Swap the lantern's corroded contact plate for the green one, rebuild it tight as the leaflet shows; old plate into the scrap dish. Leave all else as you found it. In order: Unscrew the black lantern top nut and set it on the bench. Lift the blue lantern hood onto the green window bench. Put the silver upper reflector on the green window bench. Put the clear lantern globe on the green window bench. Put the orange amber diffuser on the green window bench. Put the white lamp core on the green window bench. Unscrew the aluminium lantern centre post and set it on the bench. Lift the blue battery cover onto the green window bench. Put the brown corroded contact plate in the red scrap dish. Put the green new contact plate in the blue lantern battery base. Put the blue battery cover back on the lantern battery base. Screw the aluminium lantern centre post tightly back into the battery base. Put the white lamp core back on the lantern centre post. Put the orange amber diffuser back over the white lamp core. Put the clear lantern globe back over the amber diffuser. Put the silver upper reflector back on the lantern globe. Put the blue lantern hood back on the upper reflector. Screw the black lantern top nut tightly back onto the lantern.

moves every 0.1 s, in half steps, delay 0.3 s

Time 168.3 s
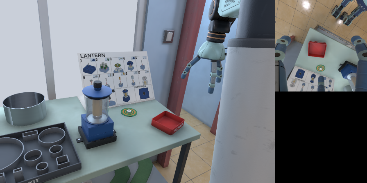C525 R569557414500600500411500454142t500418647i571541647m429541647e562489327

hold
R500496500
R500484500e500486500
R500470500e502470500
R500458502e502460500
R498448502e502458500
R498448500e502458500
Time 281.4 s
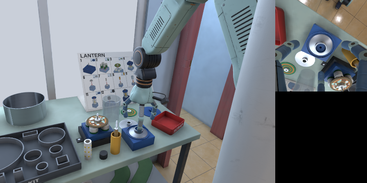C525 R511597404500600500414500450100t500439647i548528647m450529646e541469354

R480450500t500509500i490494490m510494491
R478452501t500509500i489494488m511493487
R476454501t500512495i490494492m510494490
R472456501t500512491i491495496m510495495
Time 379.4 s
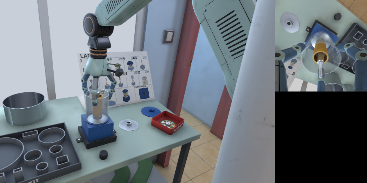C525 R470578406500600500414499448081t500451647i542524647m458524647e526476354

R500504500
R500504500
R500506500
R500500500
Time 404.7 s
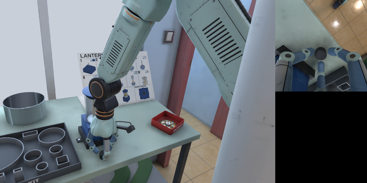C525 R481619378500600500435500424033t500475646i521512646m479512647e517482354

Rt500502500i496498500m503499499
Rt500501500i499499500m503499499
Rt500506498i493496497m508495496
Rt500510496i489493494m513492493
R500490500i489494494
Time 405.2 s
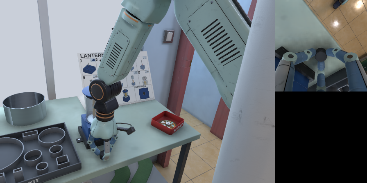C525 R481620378500600500435500424027t500478647i518511647m482510647e516482354

R500474500
R500452500
R500434500
R500424500i490495496m511492495
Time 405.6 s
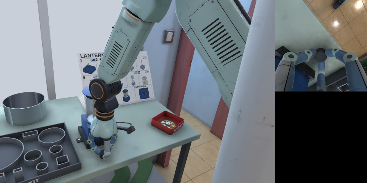C525 R481617378500600500435500424024t500479646i517509646m484510646e518480353

R500420500i489495495m512492494
R500418500t500511495i488494494m513491493
R498418500500498500500t500512494i486493493m515490491
R498414502500496500500t500513494i486492493m516490491
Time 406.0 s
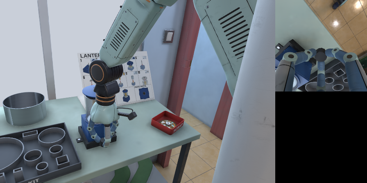C525 R481601378500600500435500424024t500479646i517510646m483510646e526472346

R498412504500490500500
R493410513500470500500
R491408523500448498500
R484410538500434498500
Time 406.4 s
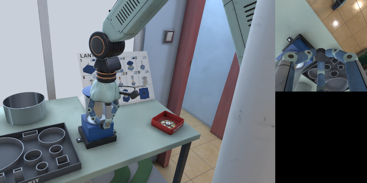C525 R480582378499600501438500421023t500479646i517510646m484510646e536465339

R480418549498428500500
R477428559498428500500
R474434570500426500500
R470454574502426500500
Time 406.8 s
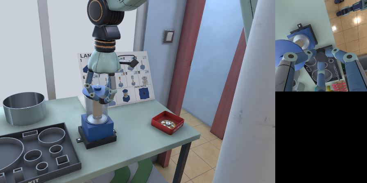C525 R478562385499600500479500402023t500479646i517510646m484510646e540463337

R470470574502430500500
R478492555500442500500
R488510534500458500500i486493493m515489492
R494510515502478500500
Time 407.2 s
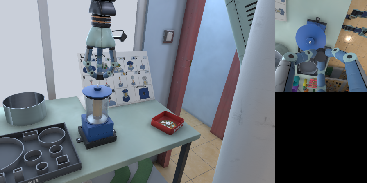C525 R472551401500600500534500406023t500479646i517509646m484510646e534467345

Rt500510495i488495494m513490493
Rt500508497i491496496m511491495
Rm511492494
R500502500
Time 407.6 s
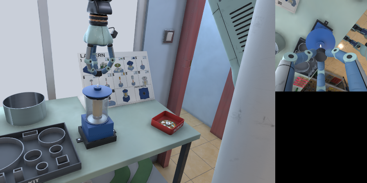C525 R470552405500600500552500415024t500479646i517510646m483509647e531470348

R500506500t500509496
R500510498
R500512498
R500510500
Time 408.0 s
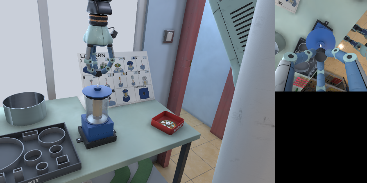C525 R470553405500600500552500415024t500479646i516510646m483509647e531470348

R500510500
R500512500
R500512500
R500510500
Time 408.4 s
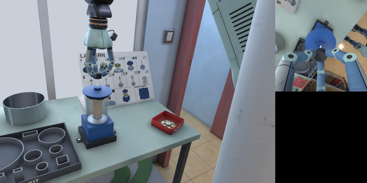C525 R470555405500600500552500415024t500479646i516510646m483509647e531470348

R500510500
R500512500
R500512500
R500510500
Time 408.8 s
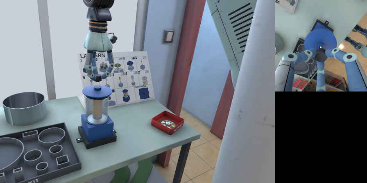C525 R470557405500600500552500415024t500479646i516510646m483509647e531471349

R500510500
R500510500i492495496
R500508500
R500506500
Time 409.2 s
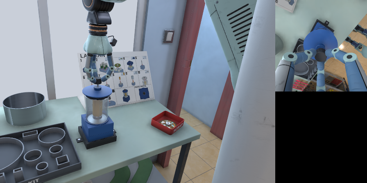C525 R470560405500600500552500415024t500479646i516510646m483509647e530471349

R500508500
R500508500t500510496i491494496m514492493
R500500500t500512495i489493495m516490492
Rt500513494i488492494m517489491
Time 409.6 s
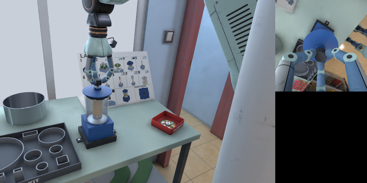C525 R470561405500600501552501415024t500479646i516510645m483509647e530471349

hold
Ri487493494
hold
hold
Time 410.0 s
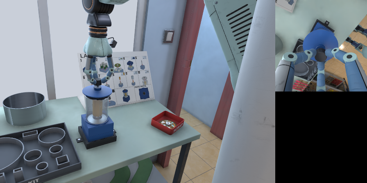C525 R470561405500600500552500415023t500479646i517509645m483509646e530471349

R500492500498498500500
R500480500
R500472500t500509496i492496496m511492494
R500472500
R500474500
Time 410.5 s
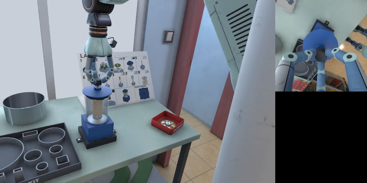C525 R470559405500600500553500415023t500479646i517509646m483509647e530471349

R500476500
R500484500
hold
hold
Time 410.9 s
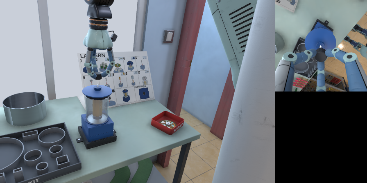C525 R470554405500600500553500415024t500479646i517510646m483509647e531470348

hold
R500504500
R498508502
R498510502
R500512500
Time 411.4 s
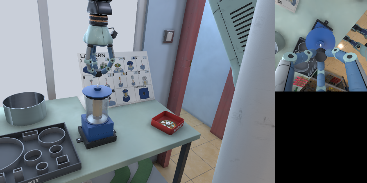C525 R470552405500600500553500415024t500479646i517510646m483509647e531470348

R502512500
R500510500
R500510500
R500512500
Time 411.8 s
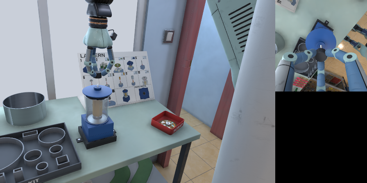C525 R470555405500600499553499415024t500479646i517510646m483509647e531470349

R500512500
R500510500
R500510500
R500510500
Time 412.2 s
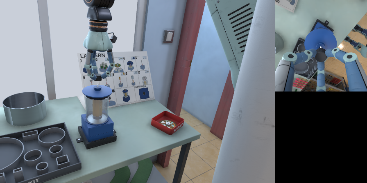C525 R470557405500600500553500415024t500479646i517510646m483509647e531471349

R500510500
R500512500
R500510500
R500508500
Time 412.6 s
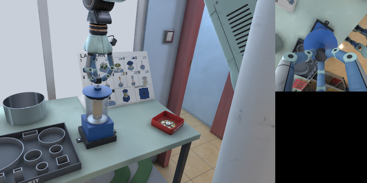C525 R470559405500600500553500415024t500479646i517510646m483509647e530471349

R500506498
R500508498i491496497m513491493
R500506500i492496497m512491493
R500506500
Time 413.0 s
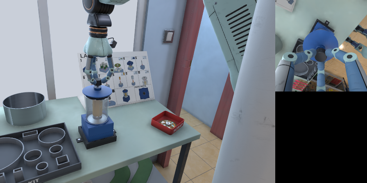C525 R470562405500600500553500415024t500479646i517510645m483509647e530472350

R500506498
R498506498t499510496i490495496m513490493
R498508498t499511495i488494494m514489492
R500500500500500500500t499513494i486493493m516488491
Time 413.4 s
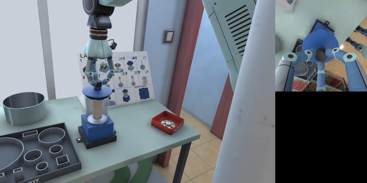C525 R470562406500600500553500415024t500479646i517510646m483509646e530472350

Rt499513495
Rt499512495i486494494
Rt499512495
hold
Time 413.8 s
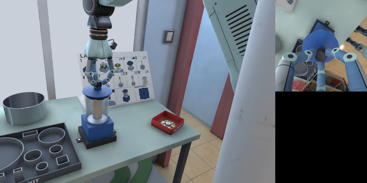C525 R470562406500600500553500415023t500480646i517510646m483509647e530472350

hold
R498502498500550500500
R498502498500600500500
R498502498500618500500
R498502498498616500500
R498502500498618500500
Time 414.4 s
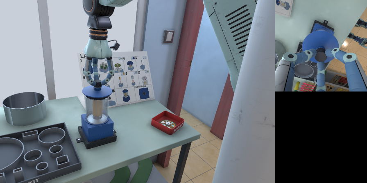C525 R470562405500600500518500402023t500479646i517510646m483509646e530472350

R498502500500616498500
R498502500500620498500
R500502500500618500500
R500502500500616500500
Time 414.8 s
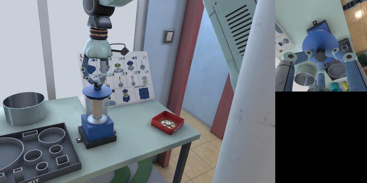C525 R470563405500600500436500423023t500479646i516510646m483509647e530472350

R500502500500618500500
R500502500500616500500
R502502500498618500500
R502502500498616500500
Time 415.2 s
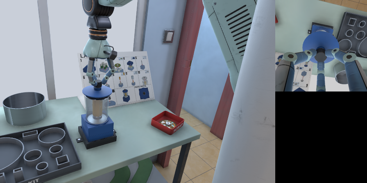C525 R470563406500600500400500502023t500479646i516510646m483509647e530472350

R502502500500618500500
R502502498500616500500
R502502498500618500500
R502504498500616498500t499512495i488493494
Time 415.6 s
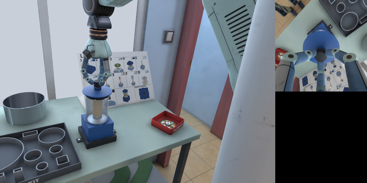C525 R470563406500600500439500579023t500480646i516510646m483509647e530472350

R502504498500618498500
R502502498500620500500
R502502498500618500500
R502504498500616500500
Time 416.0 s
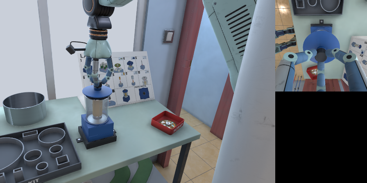C525 R470563406500600500523500597023t500480646i516510646m483510647e530472350

R500504498500618500500
R500502496500618500500
R500504496498618498500t499509496i490495495m513491493
R500504498498618498500t500503499i496498499m504497498
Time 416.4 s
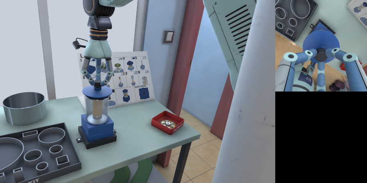C525 R470563406500600500590500544023t500480646i517510646m483510647e530471350

R498504498500600500500t500499500i500501500m499500500
R500504498500520500500t500497500i502502500m497501500
R500502498500430500500t500496500i503503500m496502500
R498502500500388500500
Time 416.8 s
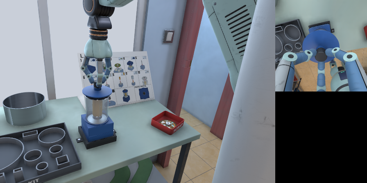C525 R470563406500600500592500462025t500479646i518510646m483511647e530472350

R500500500500382500500t500499500
R500500500500382500500i501500500m497502500
R500500500500380502500
R500500500500380502500t500499500i501500500m498501500
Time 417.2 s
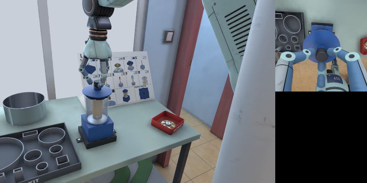C525 R470563405500600500592500538033t500475646i521513646m479512647e529472350

R500500502500380500500i501501500
R500500502500382500500
R500500500500382500500t500499501
R500500500500384500500
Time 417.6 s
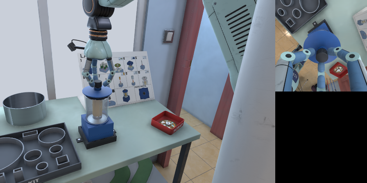C525 R470563405500600500526500596036t500475646i522513646m477514647e530472350

R500500500500380500500
R500500500498380500500
R500500500498384500500
R500500500500384502500
